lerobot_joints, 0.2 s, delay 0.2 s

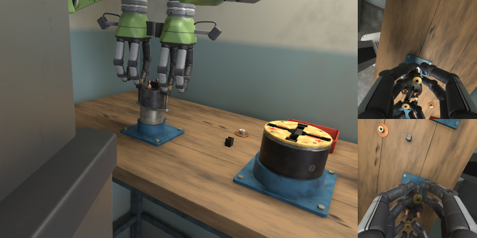R joints -12 -32 79 57 132 132 -26, 435 -123 135, 0 0 -100, -98 18 0, 8, tips 18 -13 145, 18 11 144, -18 17 147, -18 -17 146. L joints -28 7 34 71 59 -147 -104, 483 -13 136, 0 0 -100, 98 -18 0, 5, tips 18 13 145, 18 -8 144, -18 -17 146, -18 17 147. Torso joints 772. Camera -175 -173 274, 94 6 -34, 9 -99 7
{"right_j1.pos": -12.0, "right_j2.pos": -32.3, "right_j3.pos": 79.1, "right_j4.pos": 57.5, "right_j5.pos": 131.9, "right_j6.pos": 131.7, "right_j7.pos": -25.7, "right_grip.pos": 6, "right_thumb_x.pos": 18.4, "right_thumb_y.pos": -12.5, "right_thumb_z.pos": 144.8, "right_index_x.pos": 18.4, "right_index_y.pos": 11.2, "right_index_z.pos": 144.4, "right_middle_x.pos": -18.4, "right_middle_y.pos": 17.2, "right_middle_z.pos": 146.6, "right_ring_x.pos": -18.4, "right_ring_y.pos": -16.6, "right_ring_z.pos": 146.2, "left_j1.pos": -27.6, "left_j2.pos": 6.8, "left_j3.pos": 33.9, "left_j4.pos": 71.5, "left_j5.pos": 59.0, "left_j6.pos": -146.6, "left_j7.pos": -103.7, "left_grip.pos": 4, "left_thumb_x.pos": 18.4, "left_thumb_y.pos": 13.0, "left_thumb_z.pos": 144.9, "left_index_x.pos": 18.4, "left_index_y.pos": -8.1, "left_index_z.pos": 144.1, "left_middle_x.pos": -18.4, "left_middle_y.pos": -17.1, "left_middle_z.pos": 146.3, "left_ring_x.pos": -18.4, "left_ring_y.pos": 16.8, "left_ring_z.pos": 146.8, "t1.pos": 771.8}

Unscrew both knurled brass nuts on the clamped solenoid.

{"right_j1.pos": -12.0, "right_j2.pos": -31.9, "right_j3.pos": 84.5, "right_j4.pos": 48.6, "right_j5.pos": 135.2, "right_j6.pos": 126.4, "right_j7.pos": -63.6, "right_grip.pos": 0, "right_thumb_x.pos": 18.4, "right_thumb_y.pos": -2.4, "right_thumb_z.pos": 140.9, "right_index_x.pos": 18.4, "right_index_y.pos": -1.7, "right_index_z.pos": 139.0, "right_middle_x.pos": -18.4, "right_middle_y.pos": -4.3, "right_middle_z.pos": 137.4, "right_ring_x.pos": -18.4, "right_ring_y.pos": 3.6, "right_ring_z.pos": 138.2, "left_j1.pos": -28.5, "left_j2.pos": 1.4, "left_j3.pos": 41.1, "left_j4.pos": 68.7, "left_j5.pos": 57.1, "left_j6.pos": -144.2, "left_j7.pos": -63.3, "left_grip.pos": 0, "left_thumb_x.pos": 18.4, "left_thumb_y.pos": 4.0, "left_thumb_z.pos": 141.2, "left_index_x.pos": 18.4, "left_index_y.pos": 4.6, "left_index_z.pos": 138.5, "left_middle_x.pos": -18.4, "left_middle_y.pos": 2.1, "left_middle_z.pos": 138.3, "left_ring_x.pos": -18.4, "left_ring_y.pos": -4.0, "left_ring_z.pos": 137.8, "t1.pos": 774.5}
